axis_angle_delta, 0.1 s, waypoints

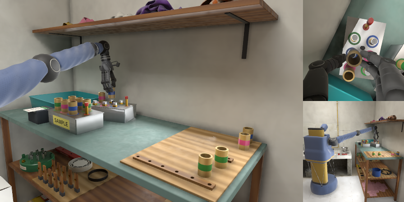R 798 -986 181, -13 -13 -98, -73 68 0, 34, tips 0 -30 176, 15 27 178, -15 27 178. Base. Camera -522 -526 372, 85 -49 -19, -50 -87 2

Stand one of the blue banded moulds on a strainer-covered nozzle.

position: 0.9 -0.5 0.1; rotation: -0.09 -0.93 0.34 0.8; gripper: 2.0; thumb: 0.0 0.9 -0.2; index: 0.0 -0.9 -0.2; middle: 0.0 -0.7 -0.2
base: 0.0 0.0 0.0
